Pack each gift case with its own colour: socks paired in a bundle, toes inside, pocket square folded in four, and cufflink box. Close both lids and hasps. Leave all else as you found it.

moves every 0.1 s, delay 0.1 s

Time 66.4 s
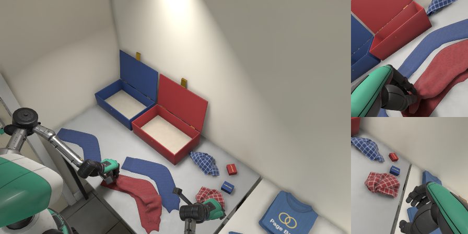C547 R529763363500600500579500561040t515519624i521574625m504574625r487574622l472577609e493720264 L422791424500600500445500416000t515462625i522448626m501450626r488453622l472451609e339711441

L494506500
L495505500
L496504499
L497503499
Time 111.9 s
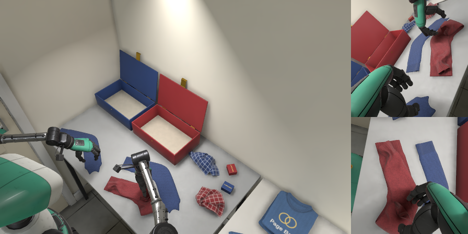C547 R460782402517584448475554580054t515512624i521581626m504582625r488582622l473584609e486735329 L393772437500600500405500470040t515480624i521425626m504425625r488425622l472423609e287715414

R501493498508500503500
R502498494509500503500
R503499491510500503500
R504500487511500504500
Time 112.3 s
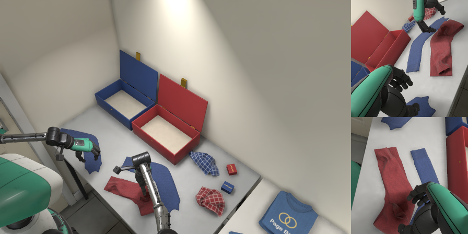C547 R461779402514590458473544586055t515512624i521581626m504582625r488582621l473584609e489735323 L394772437500600500405500470040t515480624i521425626m504425625r488425622l472423609e287715414

R505500484511500504500
R507500481512500504500
R507500480512500505500
R508500478512500505500
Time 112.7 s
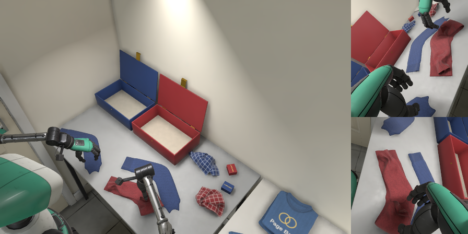C547 R462779396509596473471528591055t515512624i521581626m504582625r488582621l473584609e493737309 L394772437501600500405501470040t515480624i521425626m504425625r488425622l472423609e287715414

R508500477512500505500
R508500477511500504500
R507500478510500503500
R506501481508500503500
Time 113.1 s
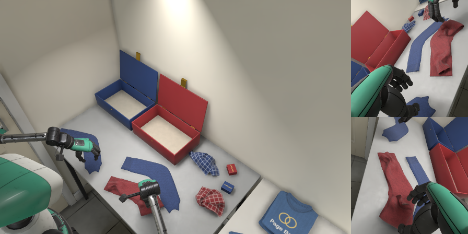C547 R465779388504599490470511595055t515512624i521581626m504582625r488582621l473584609e494738290 L394772437501600500405501470040t515480624i521425626m504425625r488425622l472423609e287715414

R505501485507500503500
R504501491
hold
R500500500
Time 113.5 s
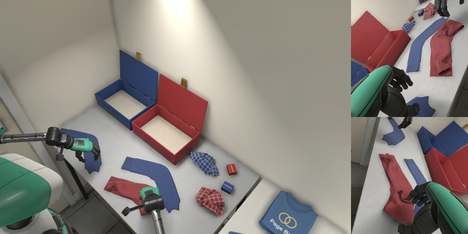C547 R467779382501600500470500595055t515512624i521581626m504582625r488582621l473584609e494735278 L393771437501600500405501470040t515480624i521425626m504425625r488425622l472423609e287715414

hold
hold
R501501500502500501500
R502503501504500502500
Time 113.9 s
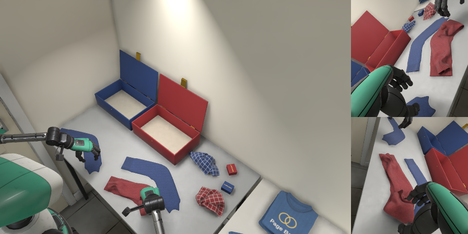C547 R468779382500600500470501595055t515512624i521581626m504582625r488582621l473584609e494735278 L394772437500600500405500470040t515480624i521425626m504425625r488425622l472423609e287715414

R503506502506499502500
R503508502507499502500
R503510502507499503500
R503512502507499503500
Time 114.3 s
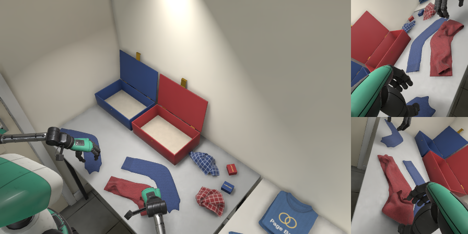C547 R468782383498600507469493595055t515512624i521581626m504582625r488582621l473584609e493735275 L394772437500600500405500470040t515480624i521425626m504425625r488425622l472423609e287715414

R504513503507499503500
R504514502507499502500
R503515502507499502500
R502515502506500502500
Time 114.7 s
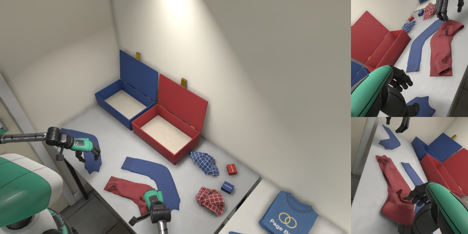C547 R470787385494598516468483593055t515512624i521581626m504582625r488582621l473584609e491736272 L394772437500600500405500470040t515480624i521425626m504425625r488425622l472423609e287715414

R500514502504500502500
R499514502503500501500
R498512502503500501500
R498509502
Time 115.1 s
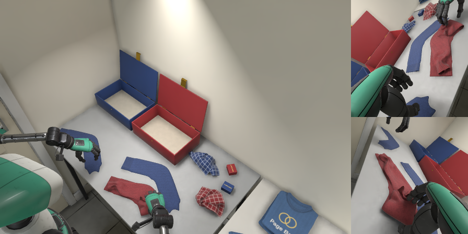C547 R470792386492597523468476592055t515512624i521581626m504582625r488582621l473584609e490739271 L394772437500600500405500470040t515480624i521425626m504425625r488425622l472423609e287715414

R499505501
hold
hold
hold
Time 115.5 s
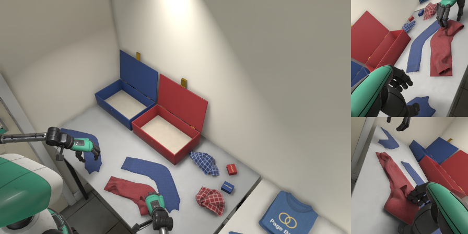C547 R469795386491597524468474591055t515512624i521581626m504582625r488582621l473584609e490740271 L394772437500600500405500470040t515480624i521425626m504425625r488425622l472423609e287715414

R500500500
R500501500
R500502501
R500502501
R500502501
R499502500
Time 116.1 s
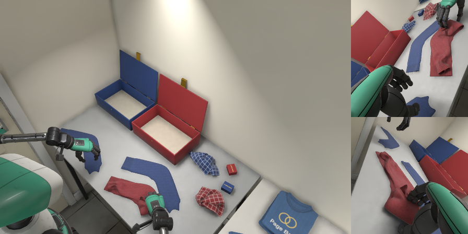C547 R470796386491597524468474591055t515512624i521581626m504582625r488582621l473584609e490740271 L394772437500600500405500470040t515480624i521425626m504425625r488425622l472423609e287715414

R499502500
R500503500
hold
R500502500t501500501
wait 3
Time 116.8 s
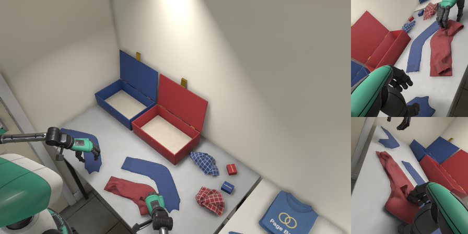C547 R469796387491597524468475591055t515512625i521581626m504582625r488582621l473584609e489741272 L393772437500600500405501470040t515480624i521425626m504425625r488425622l472423609e287715414

Rt501499500
hold
R500502500
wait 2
Rt500505500i500495500m500495500r500495500l500494500
hold
Ri500495500m500495500r500495500l500494500
Rt500504500i500494500m500495500r500495500l500494500
Rt500504500i500494500m500495500r500495500l500494500
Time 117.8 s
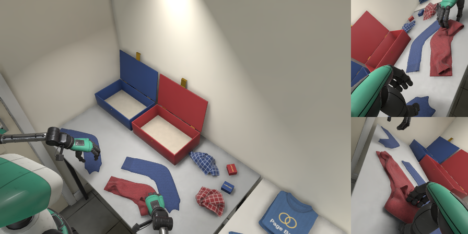C547 R469796387491597524468475591046t515516624i521577626m504577625r488578622l473578609e489741272 L393771437500600500405501470040t515480624i521425626m504425625r488425622l472423609e287715414

Rt500504500i500494500m500495500r500495500l500494500
Rt500504500i500494500m500495500r500495500l500495500
R500502500t500505500i500494500m500495500r500495500l500495500
Rt500505500i500494500m500495500r500495500l500495500
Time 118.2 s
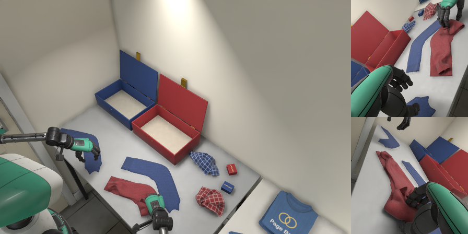C547 R469796387491597524468474591036t515520624i521570626m504571625r488571622l472570609e489741272 L393771437500600500405501470040t515480624i521425626m504425625r488425622l472423609e287715414

Rt500505500i500493500m500495500r500495500l500495500
Rt500505500i500493500m500495500r500495500l500495500
R500501501t500505500i500493499m500495500r500495500l500495500
R500501501t500505500i500492499m500495500r500495500l500495500
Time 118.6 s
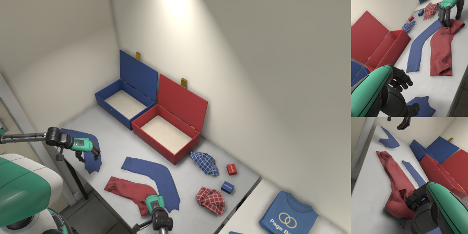C547 R469797387491597524468474591023t515525625i521562626m504565625r488565622l472564609e489741272 L393771437500600500405501470040t515480624i521425626m504425625r488425622l472423609e287715414

R500502500t500505500i500493500m500495500r500495500l500495500
Rt500506500i500494500m500494500r500495500l500495500
Rt500506500i500492499m500494500r500495500l500495500
Rt500507499i500491498m500494499r500495500l500495500
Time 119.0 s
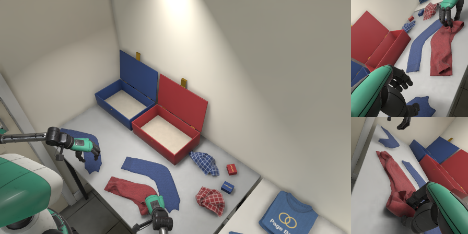C547 R469797387491597524468474591012t515530625i521556627m504559626r488558622l472558609e489741272 L393771437500600500405501470040t515480624i521425626m504425625r488425622l472423609e287715414

R500502500500500500500t500508499m500493499r500495500l501495500
Rt500506499i499497499m500494499r500495500l501495500
Rt500503499m500494499r500495500
Rt500510498i499493498m501497499r500495500
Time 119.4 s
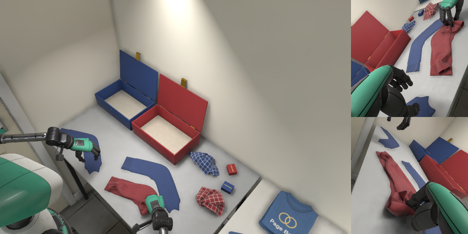C547 R469797387491596525468474591006t515532625i522553626m503554626r488552622l472551609e489741272 L393772437500600500405501470040t515480624i521425626m504425625r488425622l472423609e287715414

Rt502522493i499486495m501495497l500499500
Rt503533486i498481492m501492495
Rt504537483i497478490m501490495
R500503499
hold
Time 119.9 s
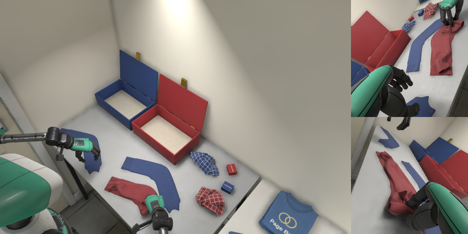C547 R469797387491596525468474591003t516534625i522552626m505553625r487548622l473549609e489741272 L393772437500600500405501470040t515480624i521425626m504425625r488425622l472423609e287715414

Rm500490495
hold
hold
hold
hold
R500504500
hold
R500503499
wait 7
R501502499
hold
hold
hold
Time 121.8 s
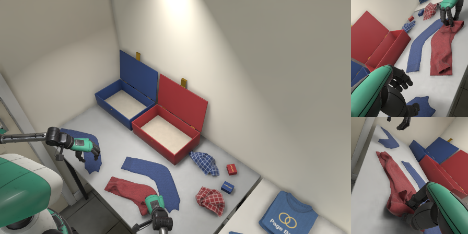C547 R469797387491596525468474591003t515534625i522552626m504553625r487548622l473549609e489741272 L393772437500600500405501470040t515480624i521425626m504425625r488425622l472423609e287715414

R500499500498500499500
R500495501497500499500
R500491502496499498500
R499487504495499498500
R498486505494498498500
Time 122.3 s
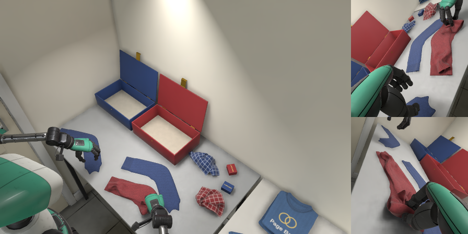C547 R469795387492597521468477592003t515534625i522552626m504552625r487548622l473549609e490741273 L394772437500600500405500470040t515480624i521425626m504425625r488425622l472423609e287716414

R498486505494498498500
R498487504494497497500
R497487505494497497500
R497488505493496497500
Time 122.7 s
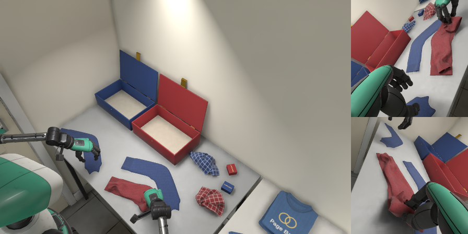C547 R469790389495599513465486592002t515534625i522552626m504552625r487548622l473549609e491740278 L394771437500600500405500470040t515480624i521425626m504425625r488425622l472423609e287715414

R497489506493495497500
R497491506494495497500
R496492506495495497500
R496493505495495498500
